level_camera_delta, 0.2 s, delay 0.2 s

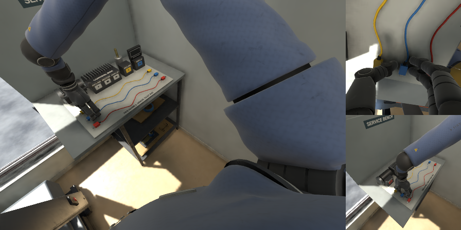R -435 562 440, 0 100 -3, 87 -2 -49, 27, tips 0 -26 176, 15 24 178, -15 24 178. Base. Camera 596, 0 79 61, 100 0 0

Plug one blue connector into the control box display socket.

R501506500500500500488t500505500i500495500m500495500 B500500500
